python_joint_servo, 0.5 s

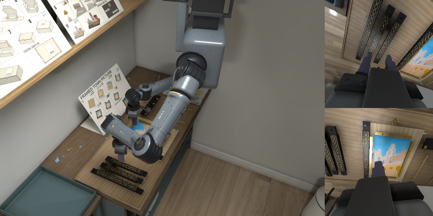R joints 3 -3 -44 94 -3 -99 47, 340 49 166, 0 0 -100, 0 -100 0, 0. L joints 34 55 -64 106 -74 -34 126, 349 295 159, 0 0 -100, -3 -100 0, 42. Torso joints 644. Base. Camera 29 1192 1370, 9 -73 -68, -99 -15 2
right.servo_j([0.056, -0.056, -0.767, 1.642, -0.053, -1.722, 0.819])
right.gripper.move(0.000)
left.servo_j([0.591, 0.967, -1.120, 1.843, -1.286, -0.591, 2.200])
left.gripper.move(0.042)
torso.move(0.644)
base.move(0.000, 0.000, 0.000)

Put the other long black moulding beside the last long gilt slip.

right.servo_j([-0.130, 0.072, -0.535, 1.827, -0.095, -1.678, 0.632])
left.servo_j([0.613, 0.912, -1.156, 1.509, -1.112, -0.497, 1.687])
